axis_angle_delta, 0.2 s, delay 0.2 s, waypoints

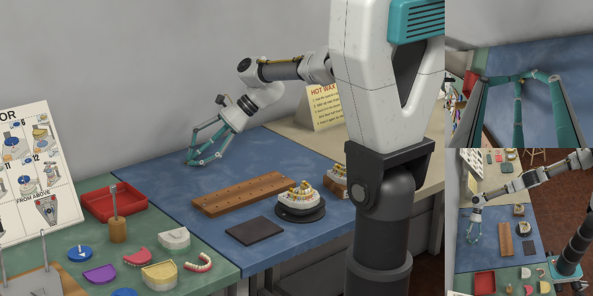R 765 -75 13, 31 68 -67, -27 -61 -74, 5, tips 0 -3 197, 11 3 199, -12 4 199. Base. Camera -753 878 869, 74 -52 -42, -58 -82 -1

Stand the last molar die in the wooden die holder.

position: 0.0 0.0 0.0; rotation: -0.71 -0.15 -0.68 0.1; gripper: 0.0; thumb: 0.0 0.4 -0.1; index: -1.4 -0.4 -0.5; middle: 1.2 -0.4 -0.4
